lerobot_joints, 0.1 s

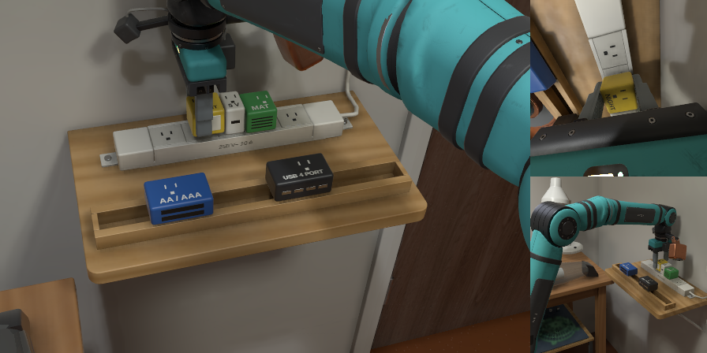R joints -5 20 84 0 77 106, 847 73 56, 0 0 -100, 98 -19 0, 43. Camera 177 355 621, 63 -37 -68, -46 -88 5
{"j1.pos": -5.3, "j2.pos": 19.7, "j3.pos": 83.5, "j4.pos": 0.0, "j5.pos": 76.7, "j6.pos": 106.3, "grip.pos": 39}

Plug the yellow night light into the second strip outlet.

{"j1.pos": -5.3, "j2.pos": 19.9, "j3.pos": 84.2, "j4.pos": 0.1, "j5.pos": 76.0, "j6.pos": 106.3, "grip.pos": 30}
